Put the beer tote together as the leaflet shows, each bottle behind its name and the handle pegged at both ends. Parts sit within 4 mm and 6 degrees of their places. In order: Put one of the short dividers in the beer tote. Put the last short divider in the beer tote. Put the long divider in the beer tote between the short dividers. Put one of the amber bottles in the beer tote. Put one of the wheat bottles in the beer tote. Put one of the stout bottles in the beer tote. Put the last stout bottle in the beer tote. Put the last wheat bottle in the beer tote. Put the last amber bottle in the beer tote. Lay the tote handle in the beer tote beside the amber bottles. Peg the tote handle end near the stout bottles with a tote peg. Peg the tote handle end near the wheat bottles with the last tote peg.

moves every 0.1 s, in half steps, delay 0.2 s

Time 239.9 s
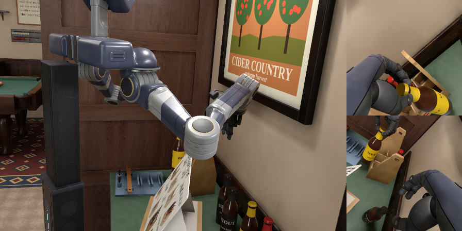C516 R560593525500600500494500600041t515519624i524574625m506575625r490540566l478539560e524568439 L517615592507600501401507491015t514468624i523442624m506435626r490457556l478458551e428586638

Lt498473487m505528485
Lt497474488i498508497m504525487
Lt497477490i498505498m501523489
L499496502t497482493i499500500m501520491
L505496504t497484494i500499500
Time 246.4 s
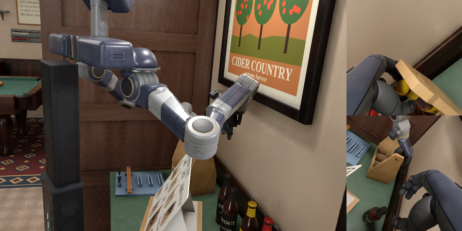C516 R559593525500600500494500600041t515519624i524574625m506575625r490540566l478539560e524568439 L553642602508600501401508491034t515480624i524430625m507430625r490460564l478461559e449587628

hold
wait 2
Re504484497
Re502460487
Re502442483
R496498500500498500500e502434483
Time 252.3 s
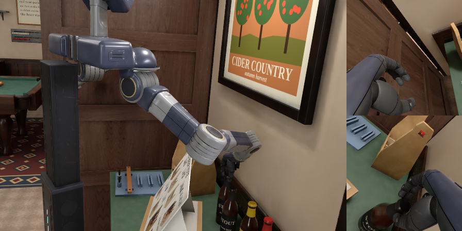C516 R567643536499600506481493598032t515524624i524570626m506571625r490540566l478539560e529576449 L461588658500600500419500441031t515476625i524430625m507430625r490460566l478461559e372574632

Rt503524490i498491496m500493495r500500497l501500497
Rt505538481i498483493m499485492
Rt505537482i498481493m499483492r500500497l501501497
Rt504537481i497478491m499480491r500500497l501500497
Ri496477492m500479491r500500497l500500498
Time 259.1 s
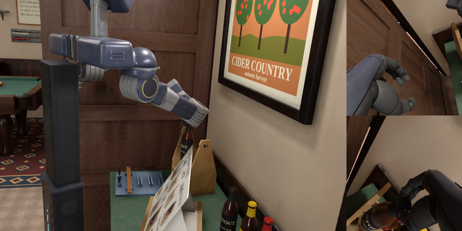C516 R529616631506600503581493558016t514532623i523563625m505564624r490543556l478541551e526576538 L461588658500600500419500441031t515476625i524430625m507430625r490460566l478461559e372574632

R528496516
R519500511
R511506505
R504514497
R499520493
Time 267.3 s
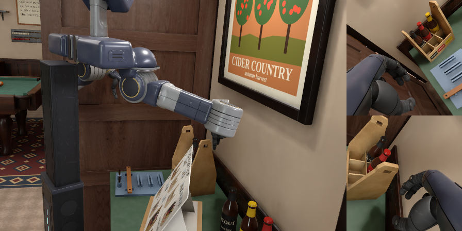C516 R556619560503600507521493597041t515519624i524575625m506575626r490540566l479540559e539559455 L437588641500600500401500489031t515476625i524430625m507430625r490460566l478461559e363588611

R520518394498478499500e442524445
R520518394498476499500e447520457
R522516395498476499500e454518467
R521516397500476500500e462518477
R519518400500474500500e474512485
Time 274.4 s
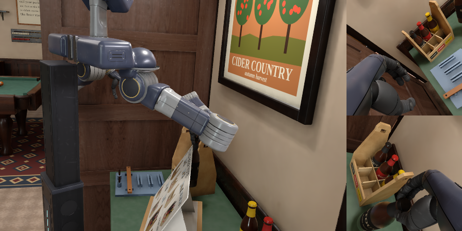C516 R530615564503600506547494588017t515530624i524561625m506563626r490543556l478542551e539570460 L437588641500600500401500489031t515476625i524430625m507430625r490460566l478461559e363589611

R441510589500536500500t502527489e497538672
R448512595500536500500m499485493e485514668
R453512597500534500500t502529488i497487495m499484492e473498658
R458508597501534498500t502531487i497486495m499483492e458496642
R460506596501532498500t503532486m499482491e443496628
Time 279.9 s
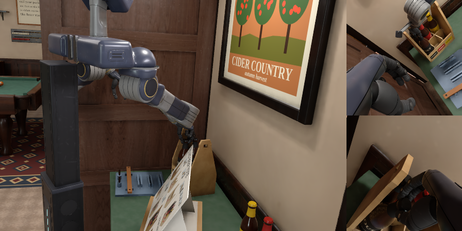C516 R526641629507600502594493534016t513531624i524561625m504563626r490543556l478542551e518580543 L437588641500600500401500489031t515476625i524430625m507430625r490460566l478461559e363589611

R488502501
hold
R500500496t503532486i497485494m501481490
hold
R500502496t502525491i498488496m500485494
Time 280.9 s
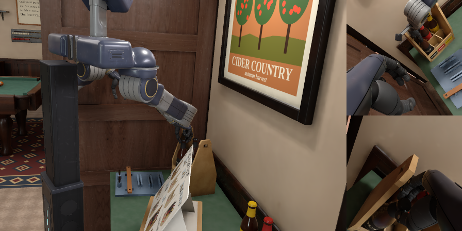C516 R524641631507600502594492534020t514529624i524563625m504564626r490543556l478542551e516580545 L437588641500600500401500489031t515476625i524430625m507430625r490460566l478461559e363589611

Rt501495500i500507500m501505500r500498503l501498502
Ri500505500r500499503l500499503
Rt501498500i500502500r500498507l501498506
Rr500500504l500499504
Rm501500500r500499503
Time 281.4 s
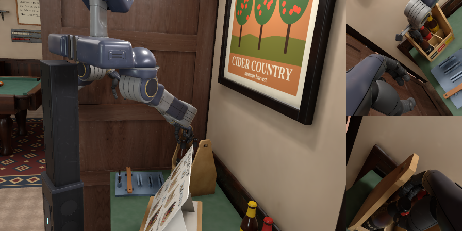C516 R524642631507600502594492534032t514524624i524570625m505570626r490542559l478541553e516581544 L437588641500600500401500489031t515476625i524430625m507430625r490460566l478461559e363589611

Rr500500502l500500502
hold
Ri500501501r500500502
Rr500500502l500500501
R499494497t500495500i500505500m500505499
R497472496m500505500r500499501l500500501
R498450495
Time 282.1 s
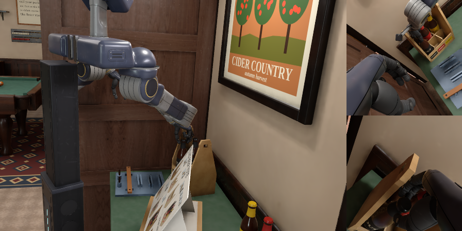C516 R524642631507600502594492534032t515524624i524570626m506570626r490541565l478540558e516581544 L437588641500600500401500489031t515476625i524430625m507430625r490460566l478461559e363589611

R498446490m500501500
R502450483
R512450461497502501500e534486481
R522452435494502499500e546488464
R531454417492502498500
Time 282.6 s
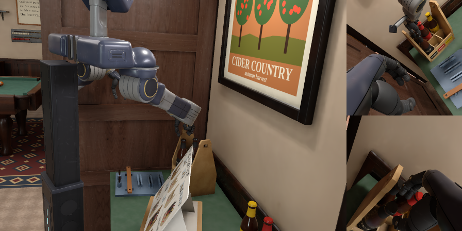C516 R524629628507600502594492534041t514519624i524575625m506575625r490540566l478540559e520578543 L437588641500600500401500489031t515476625i524430625m507430625r490460566l478461559e363589611

R534458410492504498500
R536464406491504500500
R538468403491504500500e543498434
R538476403491504500500e540496431
R539484401490504497500e533502427
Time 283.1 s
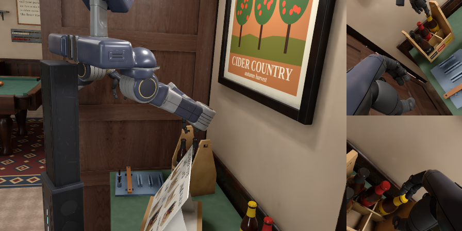C516 R533618605508600495595494532041t514519624i524575625m506575625r490540566l478540559e533578529 L437588641500600500401500489031t515476625i524430625m507430625r490460566l478461559e363589611

R538492398490502497500e527506422
R538500398489504499500e521506419
R539508401489504499500e514508416
R539512401489504499500e509508413
R539514401492504498500e504506409
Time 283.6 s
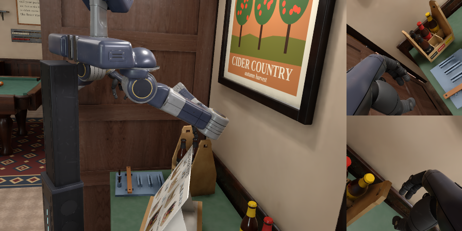C516 R544615578509599487596495529041t514519624i524575625m506575625r490540566l478540559e541578507 L437588641500600500401500489031t515476625i524430625m507430625r490460566l478461559e363589611

R538518403492504498500e498502408
R536518402489504499500e492502407
R536516402489502499500e487496407
R538514403492502498500e483490407
R539514401492504498500e477486409
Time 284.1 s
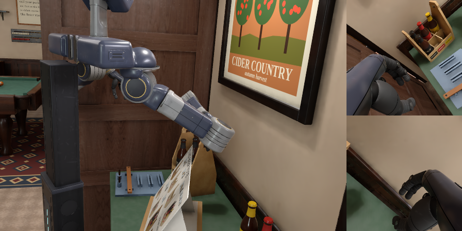C516 R554620551510597478596496527041t514519624i524575625m506575625r490540566l478540559e542580482 L437588641500600500401500489031t515476625i524430625m507430625r490460566l478461559e363589611

R539512401492504498500e471482413
R538510403492504498500e467480417
R538510403490504497500e462478422
R538510403490504497500e460476427
R538508403492504498500e456474430
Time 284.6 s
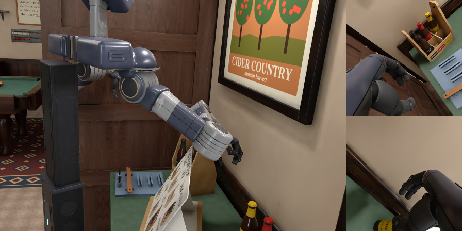C516 R565623524510595470597497524041t514519624i524575625m506575625r490540566l478540559e534576456 L437588641500600500401500489031t515476625i524430625m507430625r490460566l478461559e363589611

R536510402491504500500e456474439
R535518404492504498500e455476445
R534524410492502498500
R525528430494502499500
R515530456
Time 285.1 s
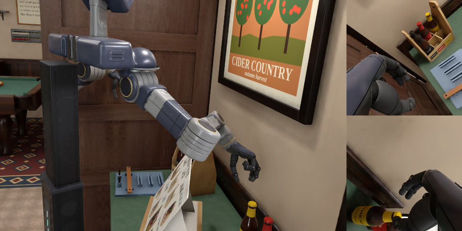C516 R576628498510592462598498521041t514519624i524575625m506575625r490540566l478540559e522569438 L437588641500600500401500489031t515476625i524430625m507430625r490460566l478461559e363589611

R505518480
R500504496
hold
hold
hold
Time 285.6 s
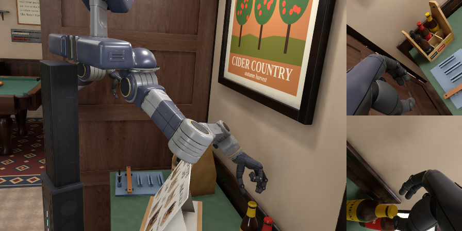C516 R579632489510591460598498520041t514519624i524575625m506575625r490540566l478540559e517569434 L437588641500600500401500489031t515476625i524430625m507430625r490460566l478461559e363589611

hold
hold
R497500501
hold
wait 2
R498514490
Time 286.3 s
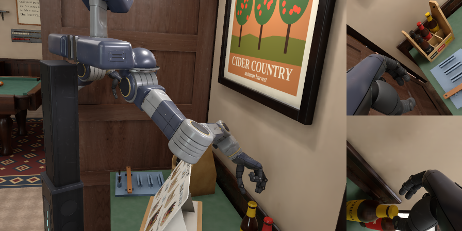C516 R579633490510591460598498520041t514519624i524575625m506575625r490540566l478540559e517569434 L437588641500600500401500489031t515476625i524430625m507430625r490460566l478461559e363589611

R499532484
R500536482
R502534483e494506499
R502532483
R500526487
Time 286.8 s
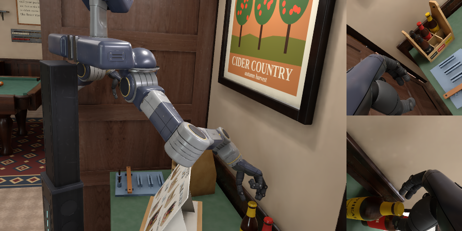C516 R579639487510591460598498520041t514519624i524575625m506575625r490540566l478540559e514571433 L437588641500600500401500489031t515476625i524430625m507430625r490460566l478461559e363589611

R499514493
hold
R498500499
hold
Rt501504500i500496500m500496500
Rt501512500i500489500m500488500
Ri500489500
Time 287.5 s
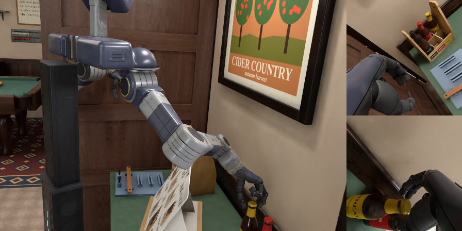C516 R579644485510591460598498520041t514519624i524575625m506575625r490540566l478540559e513573433 L437588641500600500401500489031t515476625i524430625m507430625r490460566l478461559e363589611

Rt500511500i500490500m500490500
Rt500508498i499498499m500497498r500500499
Rt502523491i498492496m499489494r500500497l501500498
Rt505537481i497485493m499482490
Rt505536481i498483493m499480489r500500497l501501497
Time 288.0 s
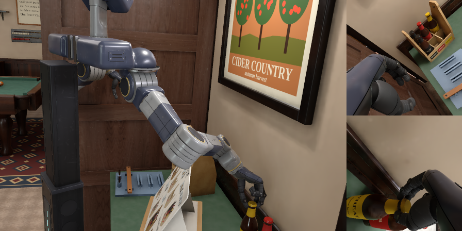C516 R579644485510591460598498520020t515529625i524563625m507565626r490540566l478540559e513573433 L437588641500600500401500489031t515476625i524430625m507430625r490460566l478461559e363589611

Rt505537480i497480492m499476488r500500497
Rt504536481r500500497l500500498
Rr500500497l500500498
Rt504537481r500500497l500500498
hold
Rr500501498l500501498
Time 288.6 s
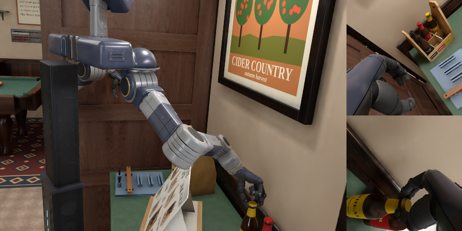C516 R579644485510591460598498520016t516533623i522562624m507565625r490540560l479540555e513573433 L437588641500600500401500489031t515476625i524430625m507430625r490460566l478461559e363589611

hold
R498496499
Ri498481493r499501499l500501498
hold
R498494499
Rt503537480r500502499
R498496499
R498494499t503536481i498482493
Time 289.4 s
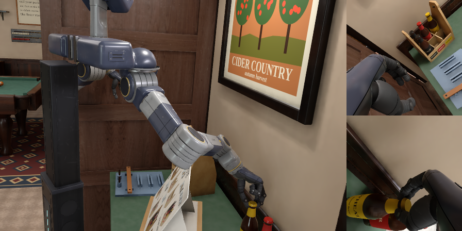C516 R579644485510591460598498520016t516532623i523561624m508565625r490541557l478542551e513572433 L437588641500600500401500489031t515476625i524430625m507430625r490460566l478461559e363589611

R497490501
R497482501
R497476501t503535482i496485494
R494472504t503534483i496487495m497478489
R491466514498498499500t502533484
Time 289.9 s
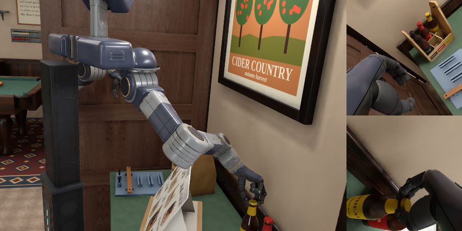C516 R579643485510591461598498520015t516532623i526560624m508565625r490543556l478542551e513572433 L437588641500600500401500489031t515476625i524430625m507430625r490460566l478461559e363589611

R483464534498492499500m498479490
R470462561500486500500t502532485e528490516
R464462580500484500500e538498527
R465464592500482500500e546504538
R467468597500480500500e553508548
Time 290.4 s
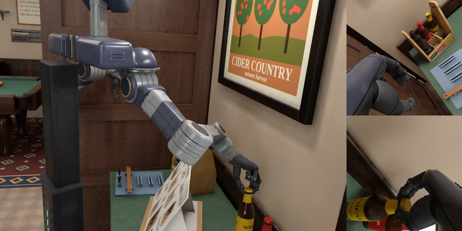C516 R575634495513591461596498527016t515532623i525560624m509565625r490543556l478542551e516569434 L437588641500600500401500489031t515476625i524430625m507430625r490460566l478461559e363589611

R470472599500480500500t503531486i497488496e556508558
R475474599500480500500e555508564
R479474599500480500500t503530487i497489496e554508573
R479476599500482500500t503529487m496480490e551506578
R476476600500480500500e545504582
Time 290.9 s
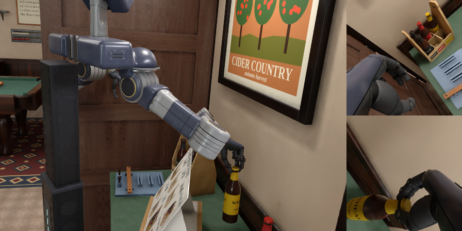C516 R569627519519591464590498543016t515532623i525560625m509565625r490543556l478542551e530571448 L437588641500600500401500489031t515476625i524430625m507430625r490460566l478461559e363589611

R468476598500480500500e541502582
R456478592500480500500t503530486i498488495e534500581
R441478580500480500500t502533484i498486495m501480490e525504572
R424478566501480498500t502535483i497486494e518504569
R409480551501482498500t502536482i497485494m500479489e513508566
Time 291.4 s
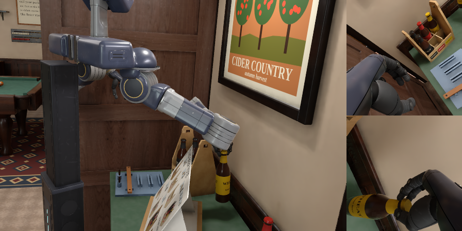C516 R560621549526591468580499561015t517532623i524560624m504564625r490543556l478542551e542573470 L437588641500600500401500489031t515476625i524430625m507430625r490460566l478461559e363589611

R403484540500482500500t502535482i497486494e505510567
R402488537500482500500t502535483e504510571
R400490536500482500500t502535483i497484494m505476488e498512577
R404494543500480500500t500534483i497483494m506475487e492514585
R411500555500478500500t499533483m504473485e486512589
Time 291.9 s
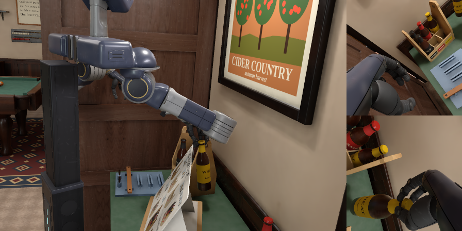C516 R535618562532591473567498574010t518536622i524559624m498564625r490543556l478542551e545575489 L437588641500600500401500489031t515476625i524430625m507430625r490460566l478461559e363589611

R426504566500478500500t499531485i497488495m498475487e483506585
R442506574500476500500t499526489i498493497m497479489e485500573
R461510572500478500500t499519493i499497499m497482492e485498559
R478510565500480500500t498515495i499500500m498484493e488494543
R492504549502486501500t498513495i500501500m498485493e494492526
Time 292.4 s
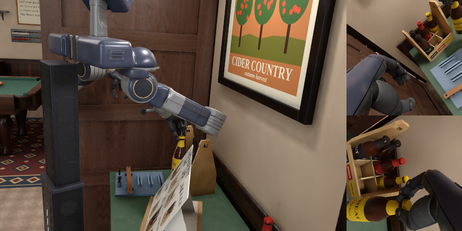C516 R515619581536591480550499586012t515534623i524556624m508566627r490543556l478542551e541578512 L437588641500600500401500489031t515476625i524430625m507430625r490460566l478461559e363589611

R501500530502492501500t498512496i500501500m499486493e498494513
R505498513t498514496m499483492e503496504
R505498504503498499500t499521492i499496499m500479490e502496501
Rt500528488i498493498m500477488
R501496498t500527488
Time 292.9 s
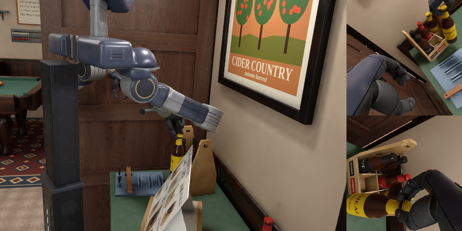C516 R514621591537591484542499591014t515533624i524558624m506565626r490543556l478542551e539577519 L437588641500600500401500489031t515476625i524430625m507430625r490460566l478461559e363589611

Ri499495498
Rt502525490i500497499m493480490
Rt503521492i500499500m493481491
Rt503519494i500501501m494482492
R500496496t502516495i500504501m498483492
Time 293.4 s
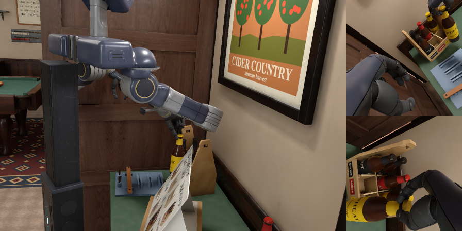C516 R514621592538591485542498591012t513533624i523555623m509565626r490543556l478542551e539576518 L437588641500600500401500489031t515476625i524430625m507430625r490460566l478461559e363589611

R499496493t499514496m500484493
R499498493t497511496m500485493
Rt498512496i499495498
Rt498514495i499494498m499483492
Rt498518494i499494498m498481491
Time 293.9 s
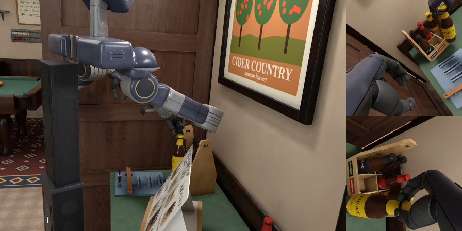C516 R515622591538591485542498591014t517533624i523558624m507565626r490543556l478542551e539577518 L437588641500600500401500489031t515476625i524430625m507430625r490460566l478461559e363589611

Rt499520492m498480490
R504494497
R509496500t499520493m499481491
R519496502498500499500
R529496505
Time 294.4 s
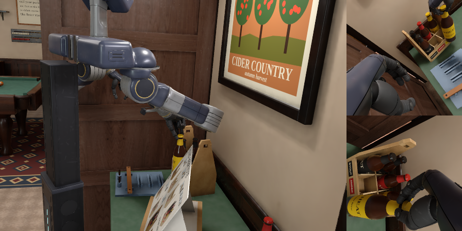C516 R515622591538591485542498591011t516533624i523554623m506564626r490543556l478542551e539576518 L437588641500600500401500489031t515476625i524430625m507430625r490460566l478461559e363589611

R538498509t498517494i500499500m500483492
R546498511
R548498512t497515495i500501500m500484492e512488484
R548498512t497514495i500501500m500485492e511486487
R540498510t497512496i500502501m500486493e507490490
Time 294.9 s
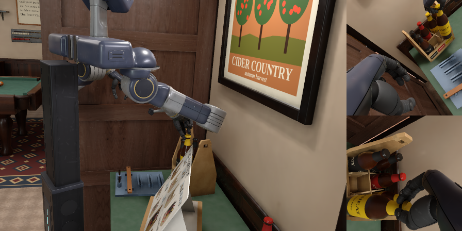C516 R525622594538591483542499591011t516533624i523554623m506564626r490543556l478542551e541575515 L437588641500600500401500489031t515476625i524430625m507430625r490460566l478461559e363589611

R530498508e505494494
R520498505t497515495i500499500m500483492
R513498502
R503508499t497514496i500497499m499485493
R497518496i500499499
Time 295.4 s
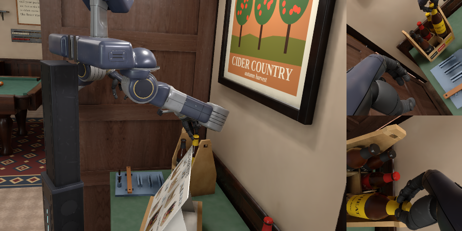C516 R534623597538591484542499591013t516533624i523556624m506564626r490543556l478542551e542573512 L437588641500600500401500489031t515476625i524430625m507430625r490460566l478461559e363589611

R495518493t498513496
R495512493t498512496i500501500m500486494
Rt499511496m500487494
Rt499512496i499500500m500486493
Rt499513496i500499500
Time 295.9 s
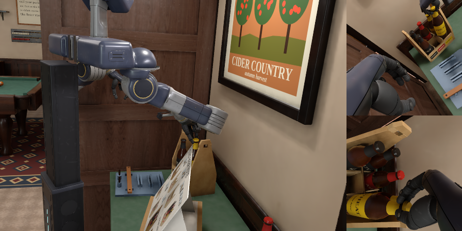C516 R534628597538591484542499591013t515532624i523555623m507564626r490543556l478542551e542576512 L437588641500600500401500489031t515476625i524430625m507430625r490460566l478461559e363589611

Rt499516494i499497499m499484492
R500498500t499519494i500496499m498483492
R508506515
R514518527i500498499
R510530520t500517494m499484492e490506515
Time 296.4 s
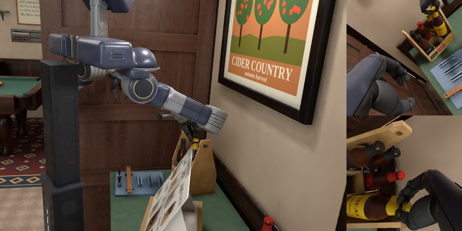C516 R534628598538591484542499591012t515532624i523553623m507564626r490543556l478542551e542576512 L437588641500600500401500489031t515476625i524430625m507430625r490460566l478461559e363589611

R504540506t500514495i500502500m499484492e491512505
R498542499t501512496i500503501m499485493e491516500
R497536496t502511497i500502501e492516498
R500524496t502515496i500499500m499483492e494512499
R500514496t502517495i499497499m499481491e498506499
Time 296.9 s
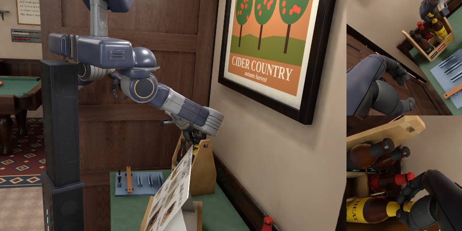C516 R536639601537591483542500591012t513533624i523554623m506565627r490543556l478542551e539579515 L437588641500600500401500489031t515476625i524430625m507430625r490460566l478461559e363589611

R497506492m499482491
R494504486t503516495m500484492
R493504481t503515495i501500500
R493504481
R496504485i500501500
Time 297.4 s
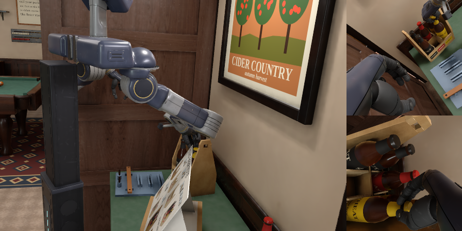C516 R536641600538591484542499591011t513533624i522552622m505564626r490543556l478542551e538580514 L436588641500600500401500489031t515476625i524430625m507430625r490460566l478461559e363589611

R498504490m499484492
Rt502517495i499499500m499483492
R500504496500500500500t502519494i500497499m499482491
R500506496t501515495m500486493
Rt500505498i500500499m500495498
Rt500499500i500502500m500501500
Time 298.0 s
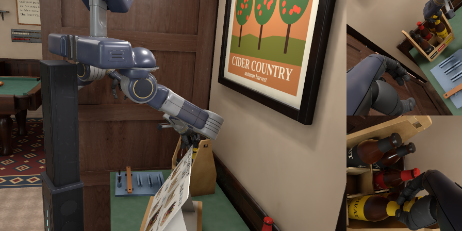C516 R535642598538591484542498591010t514533624i522552622m506564626r490543556l478542551e539581512 L437588641500600500401500489031t515476625i524430625m507430625r490460566l478461559e363589611

Rt500498500i500504500m500502500
Rt500497500i500505501m500503500
Rt500496500i500505501m500504500
Rt500493500i501510502m500505500r500498504l500498503
Ri501511502m500503499r500499503l500499503
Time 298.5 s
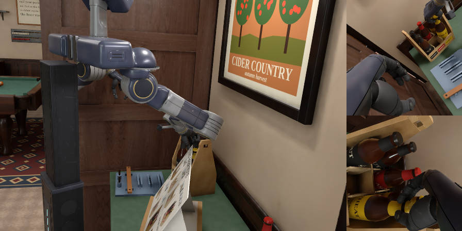C516 R535642598538591484542498591016t515530624i522555622m506566626r490543556l478542551e539581512 L437588641500600500401500489031t515476625i524430625m507430625r490460566l478461559e363589611

Rt500497500i501510502r500498507l501498506
Rr500500504l501499503
Rr500500504
Rr500500502l500500502
Ri500501500r500500502
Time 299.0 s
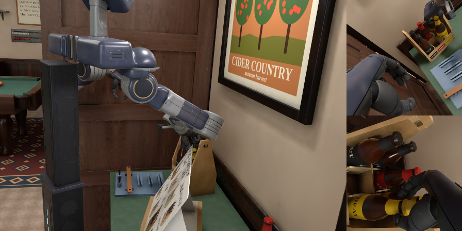C516 R535642598538591484542499591031t514524624i524569625m506570625r490541563l479540556e539581512 L437588641500600500401500489031t515476625i524430625m507430625r490460566l478461559e363589611

Rr500500502
Rl500500502
Rr500499501
R498496495r500499501
R499494493l501499501
R499494493
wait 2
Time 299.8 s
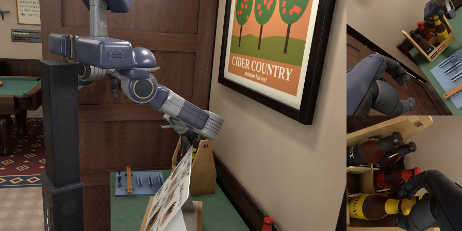C516 R535642597538591484542499591032t514524624i524570625m506570625r490540566l478539560e539581511 L437588641500600500401500489031t515476625i524430625m507430625r490460566l478461559e363589611

hold
hold
hold
R500500500
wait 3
Rt501507500i500493500m500492500
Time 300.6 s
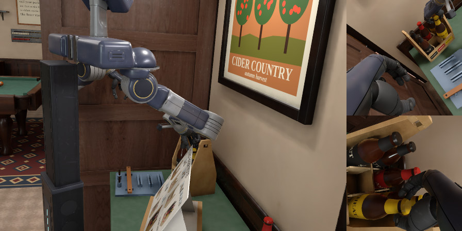C516 R535642598538591484542499591032t514524624i524570625m506570625r490540566l479539560e539581512 L437588641500600500401500489031t515476625i524430625m507430625r490460566l478461559e363589611

Rt501503500i500499500m500499500l500500499
Rt502517496i499492498m500492498r500500498l500501498
Rt500498500i500496500m500495500r499500500l500501500
R499498497i500497501m500501501
Rt501510497i500498499m500496498r500501500l500499500
Rt503529490i498490496m499488494r501500497l500500498
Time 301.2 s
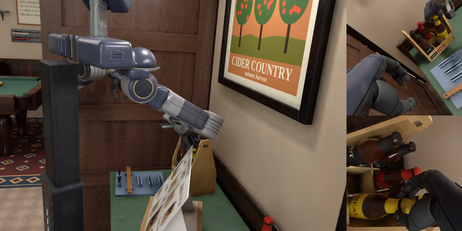C516 R535642597538591484542499591022t515528624i524564625m506565625r490540565l479540559e539581512 L437588641500600500401500489031t515476625i524430625m507430625r490460566l478461559e363589611

Rt504537484i498485494m499483492l501500497
Rt504532486i498484494r500500497
Rt504533484i497482493m500481491r500500497l501501498
Rt504534484i497481493m500480491r500500497l501500498
Rr500500497l500500498
Rt504536483r500500497l500500498
